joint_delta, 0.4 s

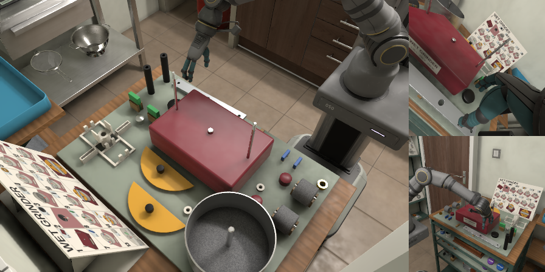R joints 50 39 -17 80 54 57 -91, 387 -408 135, -1 1 -100, 100 0 -1, 68, tips 13 -1 104, 18 80 106, 3 80 105. Torso joints 534. Base. Camera 950 93 828, -45 -38 -81, -65 76 0

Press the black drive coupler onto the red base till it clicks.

R489706526275515468562501t500500500i500500500 B500500500
